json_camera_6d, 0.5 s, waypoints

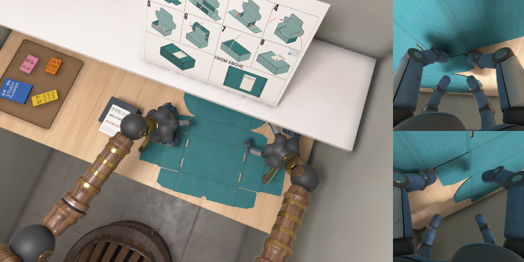R 272 21 1096, -16 -42 89, -21 -87 -45, 122, tips 0 -69 179, 72 0 179, 0 72 179, -72 0 179. L -79 -25 1137, 40 -4 92, -91 12 40, 57, tips 0 37 178, 40 0 179, 0 -40 179, -40 0 179. Base. Camera 1134, 0 -22 -97
{"right": {"position": [0.272, 0.021, 1.096], "rotation": [-0.963, 0.263, -0.053, -0.212, -0.867, -0.450], "gripper": 0.122, "thumb": [0.000, -0.069, 0.179], "index": [0.072, 0.000, 0.179], "middle": [0.000, 0.072, 0.179], "ring": [-0.072, 0.000, 0.179]}, "left": {"position": [-0.079, -0.025, 1.137], "rotation": [0.126, 0.992, -0.007, -0.908, 0.118, 0.401], "gripper": 0.057, "thumb": [0.000, 0.037, 0.178], "index": [0.040, 0.000, 0.179], "middle": [0.000, -0.040, 0.179], "ring": [-0.040, 0.000, 0.179]}, "base": [0.000, 0.000, 0.000]}

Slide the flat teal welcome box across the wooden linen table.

{"right": {"position": [0.249, 0.058, 1.089], "rotation": [-0.963, 0.264, -0.053, -0.212, -0.865, -0.454], "gripper": 0.129, "thumb": [0.000, -0.077, 0.179], "index": [0.072, 0.000, 0.179], "middle": [0.000, 0.072, 0.179], "ring": [-0.072, 0.000, 0.179]}, "left": {"position": [-0.092, 0.010, 1.131], "rotation": [0.130, 0.991, -0.016, -0.905, 0.125, 0.406], "gripper": 0.064, "thumb": [0.000, 0.044, 0.180], "index": [0.040, 0.000, 0.179], "middle": [0.000, -0.040, 0.179], "ring": [-0.040, 0.000, 0.179]}, "base": [0.000, 0.000, 0.000]}
